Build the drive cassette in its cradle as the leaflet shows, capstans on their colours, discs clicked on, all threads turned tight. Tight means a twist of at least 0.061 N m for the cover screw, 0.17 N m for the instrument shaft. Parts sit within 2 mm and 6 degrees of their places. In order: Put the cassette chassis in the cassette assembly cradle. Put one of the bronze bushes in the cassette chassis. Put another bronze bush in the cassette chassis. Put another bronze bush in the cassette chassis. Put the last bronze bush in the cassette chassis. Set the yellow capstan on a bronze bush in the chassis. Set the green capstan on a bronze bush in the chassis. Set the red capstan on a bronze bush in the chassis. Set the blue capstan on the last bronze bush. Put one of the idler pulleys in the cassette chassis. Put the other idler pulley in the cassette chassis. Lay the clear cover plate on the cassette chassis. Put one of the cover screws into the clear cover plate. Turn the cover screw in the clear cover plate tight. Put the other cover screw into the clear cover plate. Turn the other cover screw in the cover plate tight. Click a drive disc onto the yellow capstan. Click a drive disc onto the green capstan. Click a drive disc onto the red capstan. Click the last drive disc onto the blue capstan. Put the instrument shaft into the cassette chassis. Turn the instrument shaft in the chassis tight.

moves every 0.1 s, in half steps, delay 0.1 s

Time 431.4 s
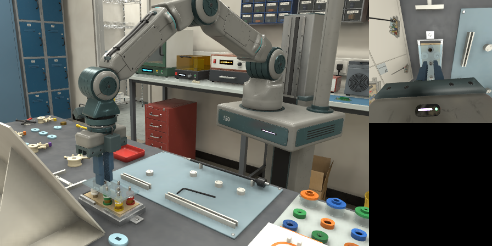C515 R455583411500600500548500588015e509478463

R500500500500392500500
R501500502500392500500
R501500502502392499500
R500500500502392499500
R500500500500392500500
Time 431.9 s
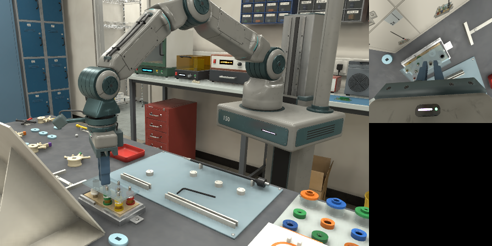C515 R455583411500600500449500586015e504479469

R500500500500392500500
R500500500500392500500e477514524
R500500500500392500500
R499502503500392500500
R501502502500392500500
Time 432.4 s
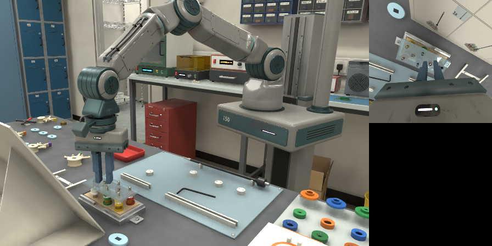C515 R455583411500600500400500501015e498482475

R500502500501392502500
R500500500501392502500
R502502499502392499500
R500502500502392499500e481522520
R500500500500398500500
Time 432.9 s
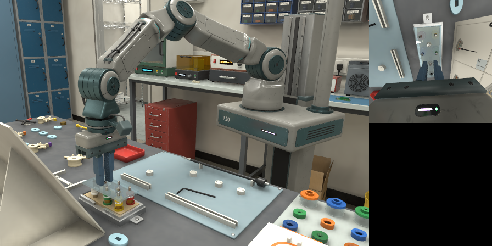C515 R455583411500600501448500415015e494486480

R499500503500436500500
R500500500
hold
hold
R500500500498546501485
